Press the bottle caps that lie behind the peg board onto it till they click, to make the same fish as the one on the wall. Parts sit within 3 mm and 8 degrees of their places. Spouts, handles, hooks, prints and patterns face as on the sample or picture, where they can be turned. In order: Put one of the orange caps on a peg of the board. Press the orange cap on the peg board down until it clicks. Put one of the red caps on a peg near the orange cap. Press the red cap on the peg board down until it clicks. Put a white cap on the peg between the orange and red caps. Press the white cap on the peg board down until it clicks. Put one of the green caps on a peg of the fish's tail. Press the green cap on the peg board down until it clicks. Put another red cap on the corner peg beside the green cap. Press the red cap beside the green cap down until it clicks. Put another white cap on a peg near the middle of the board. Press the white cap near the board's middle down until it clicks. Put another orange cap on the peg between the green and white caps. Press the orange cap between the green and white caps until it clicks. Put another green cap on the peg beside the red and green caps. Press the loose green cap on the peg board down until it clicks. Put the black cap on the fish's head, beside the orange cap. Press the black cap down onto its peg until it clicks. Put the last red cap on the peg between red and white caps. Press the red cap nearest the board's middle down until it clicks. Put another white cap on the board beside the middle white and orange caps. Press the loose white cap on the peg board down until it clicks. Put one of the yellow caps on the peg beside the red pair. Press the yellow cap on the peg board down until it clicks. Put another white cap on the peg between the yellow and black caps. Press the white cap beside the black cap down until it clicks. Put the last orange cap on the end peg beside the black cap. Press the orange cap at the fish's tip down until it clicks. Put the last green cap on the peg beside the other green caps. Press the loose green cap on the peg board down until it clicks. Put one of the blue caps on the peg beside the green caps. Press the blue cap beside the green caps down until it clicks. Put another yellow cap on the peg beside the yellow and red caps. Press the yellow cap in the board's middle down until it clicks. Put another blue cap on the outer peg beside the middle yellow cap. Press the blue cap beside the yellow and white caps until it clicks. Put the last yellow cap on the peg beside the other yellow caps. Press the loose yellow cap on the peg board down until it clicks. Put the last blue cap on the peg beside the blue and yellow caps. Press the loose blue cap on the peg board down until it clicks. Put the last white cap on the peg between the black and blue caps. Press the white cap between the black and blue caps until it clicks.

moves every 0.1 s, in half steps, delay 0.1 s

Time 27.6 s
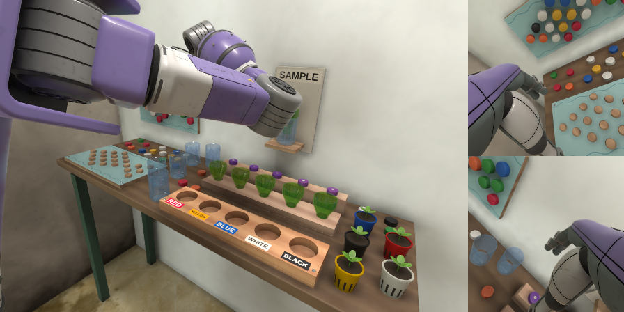C521 R484532441500600500532500595086t515495624i524594626m506598625r490540566e519513364 L363533464500600500468500405086t515505624i524406626m506402625r490459566e306526401

R537538426t500513500i500489500m500488500 L592516484500492500500t500487500i500511500m500512500
R540544413t500512500i500488500m500488500 L606520480500486500500t500488500i500512500m500512500
R541546409t500512500i500488500m500488500 L608524481500484500500t500488500i500512500m500512500e571518550
R541544412t500513500i500490500m500488500 L605528484500486500500t500487500i500510500m500512500e572512545
